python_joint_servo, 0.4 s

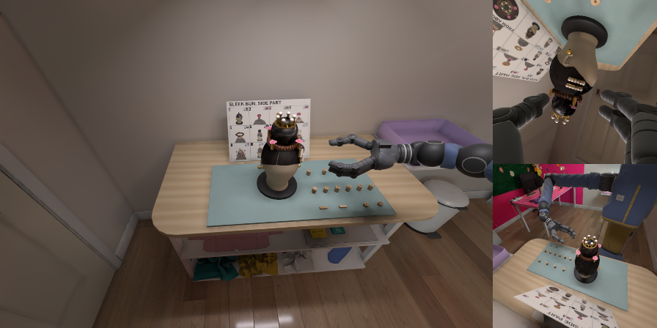R joints 94 70 -109 112 -7 39 -30, 720 -187 238, 10 97 -24, -98 5 -21, 88, tips 0 -56 177, 15 54 178, -15 54 178. Torso joints 589. Base. Camera 137 9 662, 74 15 -66, 20 -98 -1
arm.servo_j([1.644, 1.214, -1.900, 1.956, -0.129, 0.685, -0.529])
arm.gripper.move(0.088)
arm.move_thumb(0.000, -0.056, 0.177)
arm.move_index(0.015, 0.054, 0.178)
arm.move_middle(-0.015, 0.054, 0.178)
torso.move(0.589)
base.move(0.000, 0.000, 0.000)

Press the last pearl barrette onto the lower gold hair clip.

arm.servo_j([1.669, 1.260, -1.886, 1.943, -0.171, 0.750, -0.532])
arm.move_index(0.015, 0.055, 0.178)
arm.move_middle(-0.015, 0.055, 0.178)
torso.move(0.588)
